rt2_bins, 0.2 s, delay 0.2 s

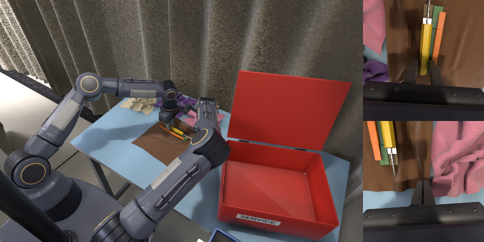R 653 -136 30, 17 13 -98, 98 0 17, 1. L 609 14 33, 1 0 -100, -100 6 -1, 22. Base. Camera -18 -448 868, 59 37 -72, 54 -84 0

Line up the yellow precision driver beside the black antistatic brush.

0 128 128 128 128 128 128 255 128 128 130 128 128 128 169 128 128 128
